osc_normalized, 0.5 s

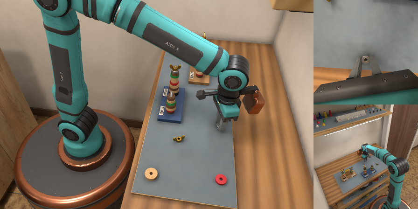R 649 -97 27, 0 0 -100, -26 96 0, 24. Camera 496 -712 712, -8 70 -71, 99 12 0

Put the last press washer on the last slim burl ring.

[-0.476, 0.097, 0.411, 0.000, 0.000, 0.000, 0.75]
